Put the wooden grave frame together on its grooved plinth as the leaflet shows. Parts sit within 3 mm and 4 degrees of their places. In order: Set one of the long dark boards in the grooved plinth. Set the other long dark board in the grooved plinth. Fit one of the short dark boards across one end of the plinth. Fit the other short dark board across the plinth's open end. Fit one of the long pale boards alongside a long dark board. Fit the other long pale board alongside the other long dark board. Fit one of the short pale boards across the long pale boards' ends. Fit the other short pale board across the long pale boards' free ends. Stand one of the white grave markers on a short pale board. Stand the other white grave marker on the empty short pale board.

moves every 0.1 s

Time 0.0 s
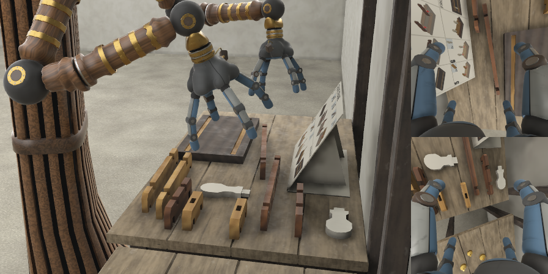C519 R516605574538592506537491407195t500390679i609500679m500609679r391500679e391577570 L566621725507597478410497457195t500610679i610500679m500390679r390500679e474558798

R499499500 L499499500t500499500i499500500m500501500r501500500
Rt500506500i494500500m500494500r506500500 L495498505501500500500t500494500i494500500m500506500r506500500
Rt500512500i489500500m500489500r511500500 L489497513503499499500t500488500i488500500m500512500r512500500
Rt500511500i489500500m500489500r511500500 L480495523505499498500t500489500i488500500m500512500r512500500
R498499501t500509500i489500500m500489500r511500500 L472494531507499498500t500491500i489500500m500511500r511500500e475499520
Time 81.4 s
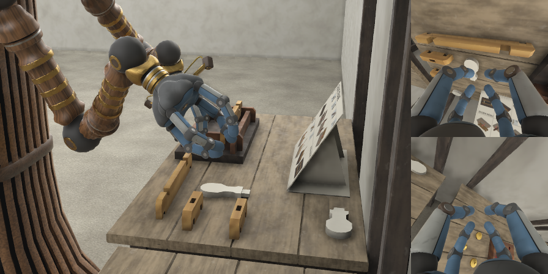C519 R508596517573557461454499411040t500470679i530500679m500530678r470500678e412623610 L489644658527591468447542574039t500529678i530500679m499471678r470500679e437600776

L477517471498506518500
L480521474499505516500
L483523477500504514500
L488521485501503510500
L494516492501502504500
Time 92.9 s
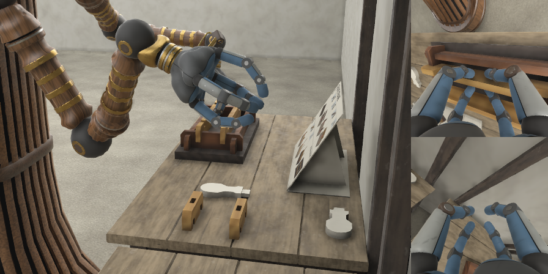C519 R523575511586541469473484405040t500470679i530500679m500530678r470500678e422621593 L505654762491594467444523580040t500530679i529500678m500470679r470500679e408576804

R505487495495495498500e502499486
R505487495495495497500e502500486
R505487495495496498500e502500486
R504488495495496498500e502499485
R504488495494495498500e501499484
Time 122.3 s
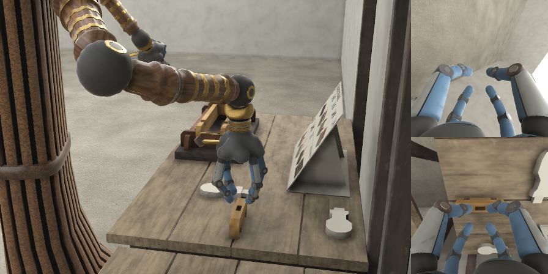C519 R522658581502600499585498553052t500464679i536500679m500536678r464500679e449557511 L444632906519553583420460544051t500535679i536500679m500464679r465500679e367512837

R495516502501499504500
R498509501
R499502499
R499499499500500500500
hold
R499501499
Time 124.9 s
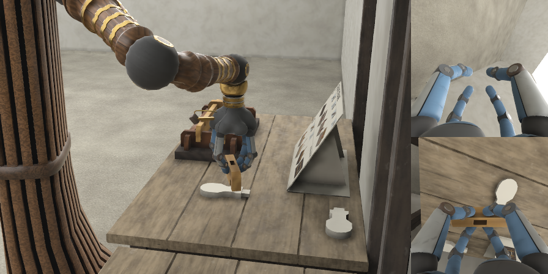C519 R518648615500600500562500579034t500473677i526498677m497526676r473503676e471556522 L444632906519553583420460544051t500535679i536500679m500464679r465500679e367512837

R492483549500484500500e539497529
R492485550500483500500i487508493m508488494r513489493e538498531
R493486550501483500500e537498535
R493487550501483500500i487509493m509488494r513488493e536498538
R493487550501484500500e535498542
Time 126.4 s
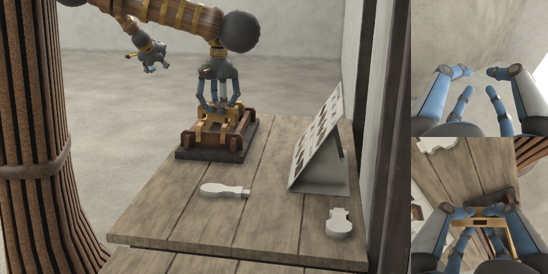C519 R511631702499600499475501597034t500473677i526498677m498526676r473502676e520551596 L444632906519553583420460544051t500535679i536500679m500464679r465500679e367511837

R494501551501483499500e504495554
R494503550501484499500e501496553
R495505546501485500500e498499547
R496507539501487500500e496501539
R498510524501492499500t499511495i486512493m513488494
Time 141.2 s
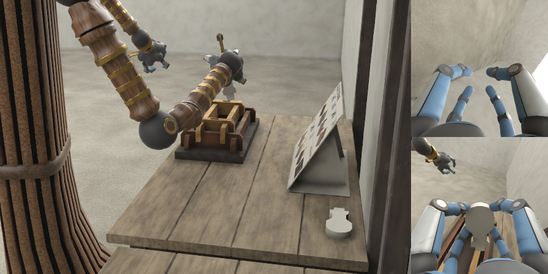C519 R519610760500526597583554485070t500457678i544500678m500548678r454501678e466620604 L444632906519553583420460544051t500535679i536500679m500464679r465500679e367511837

R500493545513512507500e491505529
R501501543513512507500e491504529
R502508541513512507500e492503528
R502515538512511507500
R501520532511509506500
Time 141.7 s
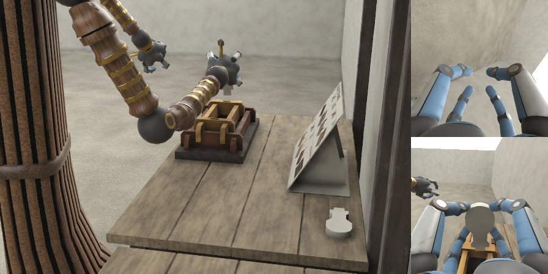C519 R521612782516506599572568484070t500457678i544500678m500548678r454501678e464621620 L444632906519553583420460544051t500535679i536500679m500464679r465500679e367511837

R501519519507507503500
R501516507503504500500
R500509501
Ri460501480m498456478
R499500499500500500500
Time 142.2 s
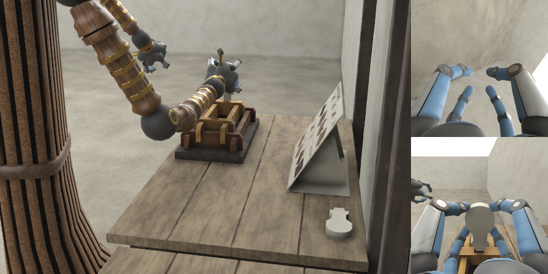C519 R522619788522500598569571484070t500458678i544501678m500548678r454500678e466620623 L444632906519553583420460544051t500535679i536500679m500464679r465500679e367511837

hold
hold
hold
R498500498
R497502498500500501500
R497504499e503498501
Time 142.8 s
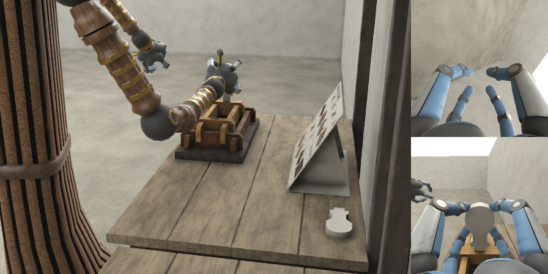C519 R522620788522500598568571484070t500458678i544501678m499548678r454500678e465620622 L444632906519553583420460544051t500535679i536500679m500464679r465500679e367511837

R498504499i460500480r543502479e506497501
R500504498e503498502
R499505499e498501503
R498504499e495502505
R498504499e494502505
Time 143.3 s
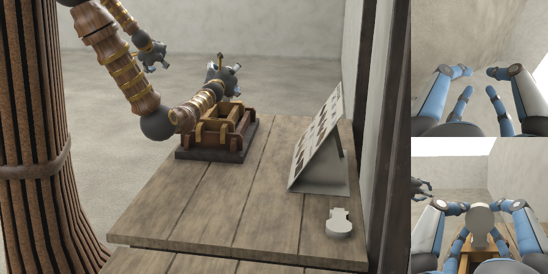C519 R522624788522501598568571484070t500458678i544501678m500548678r454501678e465620623 L444632906519553583420460544051t500535679i536500679m500464679r465500679e367511837

R499504499
R499504499
R499504498
R499505498
R499504499
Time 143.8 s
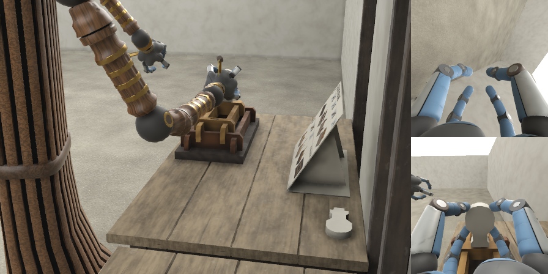C519 R522627788522500598568571484070t500458678i544501678m500548678r454501678e462622624 L444632906519553583420460544051t500535679i536500679m500464679r465500679e367511837

R498503499
hold
R499499499t500528487r542503479
hold
R499499499
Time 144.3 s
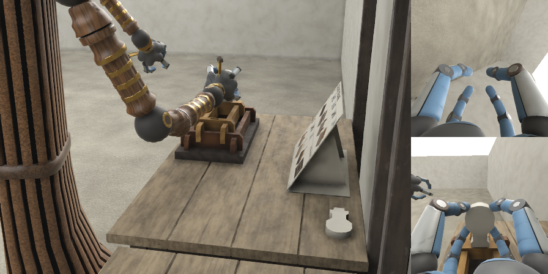C519 R522627788522500598568571484071t500457678i544500678m500548678r454501678e461622625 L444632906519553583420460544051t500535679i536500679m500464679r465500679e367511837

hold
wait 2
R499498499t500524489i465500483m498461482r537503483
Rt500510497i485500495m499483495r516501495
Rt500499500i500500501m500500501r500500501
Rt500499500i501500500m500501500r499500500
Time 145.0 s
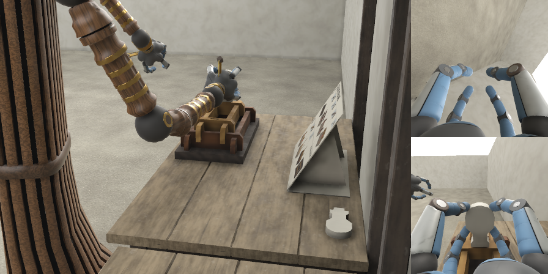C519 R522627788522501598568571484074t500456679i545500679m500549679r452500679e462622624 L444632906519553583420460544051t500535679i536500679m500464679r465500679e367511837

Rt500499500i501500500m500501500r499500500
Rt500499499i501500499m500501499r499500499
Rt500496499i504500499m500504499r496500499
Rt500487500i511500500m500510500r490500500
R498498498m500510500r489500500
R498497498t500492501m500506501r494500501
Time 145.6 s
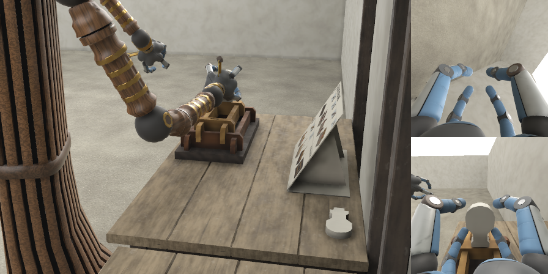C519 R522627788522500598568571484096t500443679i556500679m500559679r442500679e461622624 L444632906519553583420460544051t500535679i536500679m500464679r465500679e367511837

Rm500501500r499500500
Rm500498500
hold
R499499499
R498499494t500505500i496500500m500495500r505500500
R496499484m500495500
R496497471500499498500t500501500i499500500m500498500r501500500
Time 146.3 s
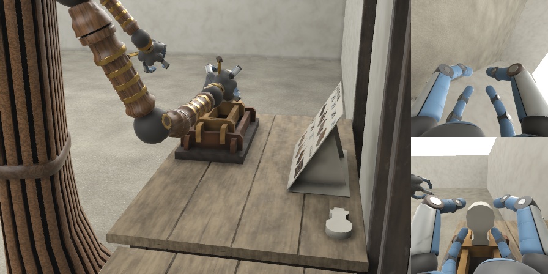C519 R521627786522501598568571484092t500445679i556500679m500556679r444500679e460623622 L444632906519553583420460544051t500535679i536500679m500464679r465500679e367511837

R498494459499496495500t500506498i491500498m500491498r509500498e482510475
R502492451498492492500t500501500i499500500m500499500r501500500
R507490449497488490500t500505499i495500499m500495499r505500499
R509489451497486488500t500498501i503500501m500503501r497500501
R510489451497486488500m500502501e512495478
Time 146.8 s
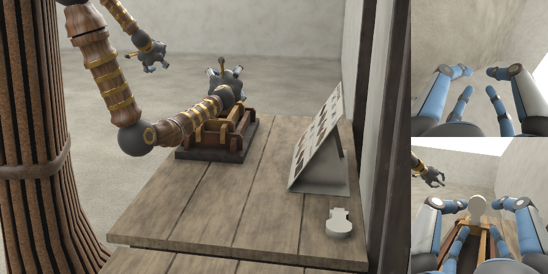C519 R521623762510503599579561491081t500449678i550500678m500550678r450500678e451627609 L443631906519553583420460544051t500535679i536500679m500464679r465500679e367511837

R510488451497486488500e518492476
R510488450497486487500e522489477
R510488451496485487500
R511489451496485487500
R512490451497485488500
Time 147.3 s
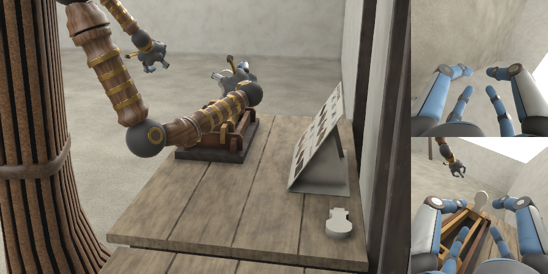C519 R526617733484512598592538510086t500447679i553500679m500553679r447500679e460622595 L444632906519553583420460544051t500535679i536500679m500464679r465500679e367511837

R513490452497486488500e532480477
R514490452496486487500e533477476
R514491452496485487500e533475479
R515492453497485487500e532474481
R516492453497486488500e531473482
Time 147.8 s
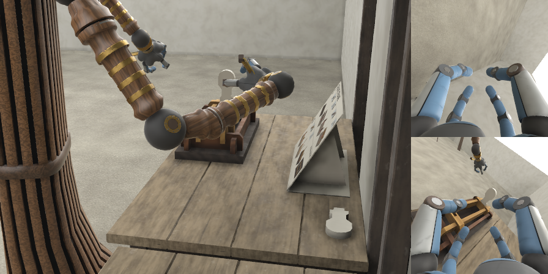C519 R533614707464525590593517532086t500447679i553500679m500553679r447500679e474611583 L444632906519553583420460544051t500535679i536500679m500464679r465500679e367511837

R517493453496486488500e530472483
R517494454496486487500e530470485
R518495455497486487500e528470487
R519496454497486487500e527469488
R519496454496486487500
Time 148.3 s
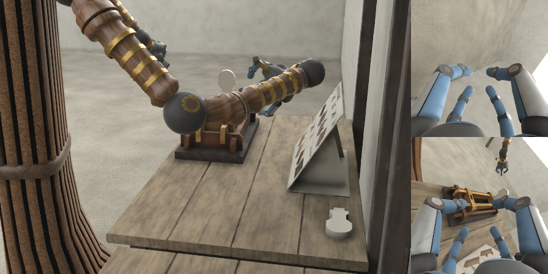C519 R542613681451541577584499554086t500447679i553500679m500553679r447500679e487597573 L444632906519553583420460544051t500535679i536500679m500464679r465500679e367511837

R519497454496486487500
R519499454496486488500
R520500454496486487500e521468490
R520500455496486487500e522460484
R520501454496486487500e521455482
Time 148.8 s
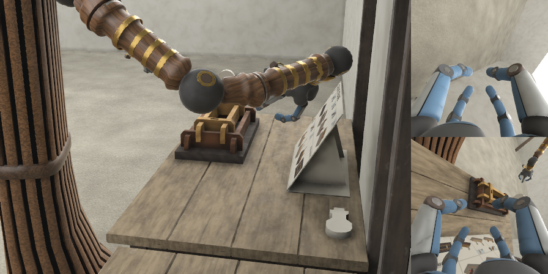C519 R552614655445558560566486574086t500447679i553500679m500553679r447500679e497580566 L444632906519553583420460544051t500535679i536500679m500464679r465500679e367512837

R520503453496487487500e518456483
R520505454496487487500e516458486
R519508457496487487500e512467491
R519510458496487487500e508478496
R518513459496487487500e505485497
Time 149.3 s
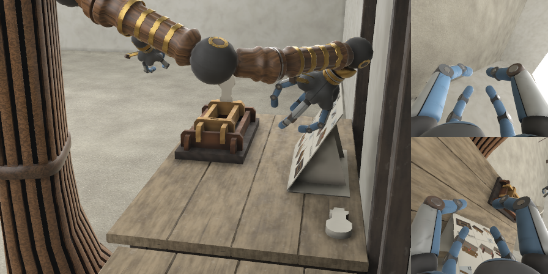C519 R563618630448575542541478589086t500447679i553500679m500553679r447500679e503561558 L444632906519553583420460544051t500535679i536500679m500464679r465500679e367512837

R517516461496487487500e503488497
R516519463496488487500e502491496
R516520463496488487500
R515522464496487487500
R514524466496487487500
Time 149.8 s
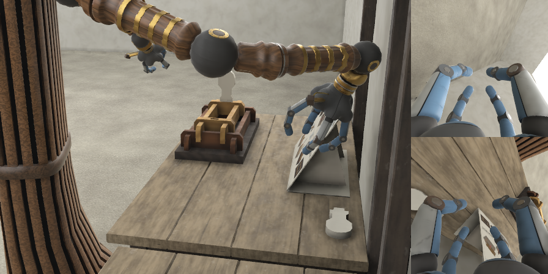C519 R572630608459588525512478597086t500447679i553500679m500553679r447500679e503557554 L444632906519553583420460544051t500535679i536500679m500464679r465500679e367512837

R514526467496487486500
R513528468496488486500e495502491
R513529468496488487500e493502491
R513529468496487487500e490510492
R513530469496487486500
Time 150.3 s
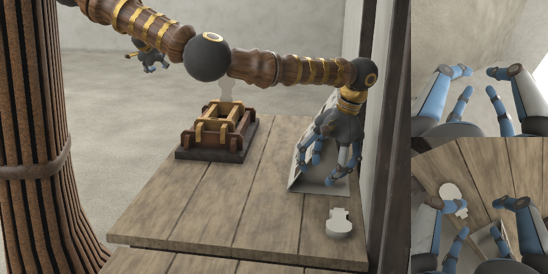C519 R580645589477597510483486598086t500447679i553500679m500553679r447500679e498560549 L444632906519553583420460544051t500535679i536500679m500464679r465500679e367512837

R513530469496488486500
R513529470497488487500
R511529472497489488500
R508525479498492490500
R504520488499496494500
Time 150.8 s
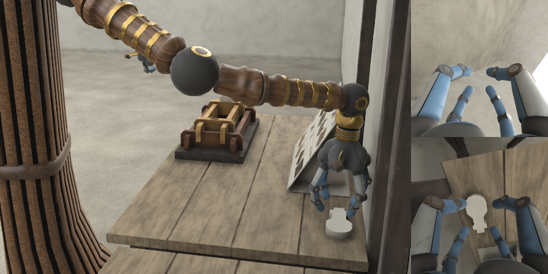C519 R587661573497600501461498592086t500447679i553500679m500553679r447500679e492566545 L444632906519553583420460544051t500535679i536500679m500464679r465500679e367512837

R501514496499498497500
hold
hold
hold
R499500499
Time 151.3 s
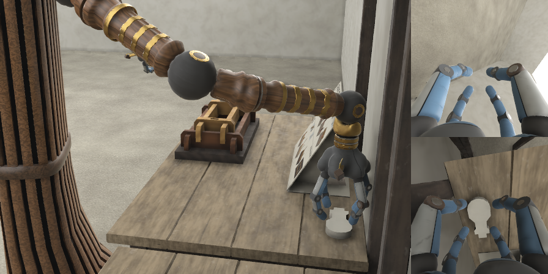C519 R588665572500600500459500591086t500447679i553500679m500553679r447500679e491568545 L444632906519553583420460544051t500535679i536500679m500464679r465500679e367512837

hold
hold
R500501500
hold
hold
hold
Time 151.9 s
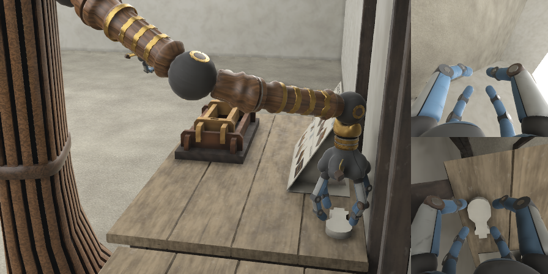C519 R588666572500600500459500591086t500447679i553500679m500553679r447500679e491568545 L444632906519553583420460544051t500535679i536500679m500464679r465500679e367512837

R499507499
R499515498
R499520499e503506509
R499521499e503506510
R499518499e501506509
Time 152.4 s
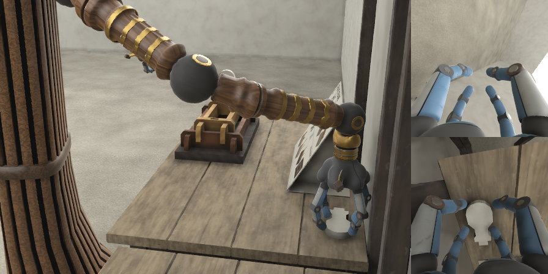C519 R588674572499600500459500591086t500447679i553500679m500553679r447500679e492571549 L444632906519553583420460544051t500535679i536500679m500464679r465500679e367512837

R499514499500500499500t500503500i498500500m500497500r503500500
R499507499t500509500i492500500m500491500r508500500
R499503500t500512500i489500500m500487500r512500500
Rt500507500i489500500r511500500
Rt500506497i492500497m499488496r510500496
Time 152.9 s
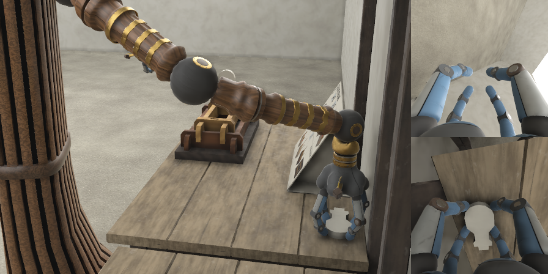C519 R588677573500600500459500591075t500454680i546500679m501549680r453500680e492572550 L443632906519553583419460544051t500535679i536500679m500464679r465500679e367512837

Rt500517491i477500489m499472487r526500488
Rt500527486i463500480m499459478r539500479
R499501498t500528487i463500481m499459479r540500480
R497493501499499499500m498460480
R494484505499497497500r539501481
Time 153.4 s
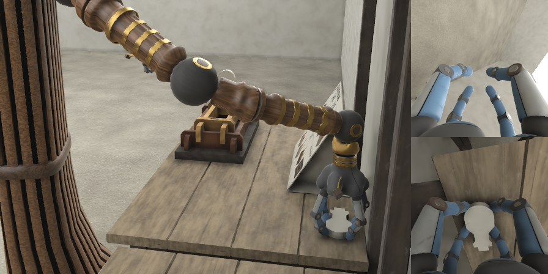C519 R588677573501600500459500591071t500455678i544501677m501546678r454500678e491572549 L444632906519553583420460544051t500535679i536500679m500464679r465500679e367512837

R490476513498493493500
R485472521498490490500
R482470527498489489500e480494474
R481470529498488488500e482493477
R481470530498487488500
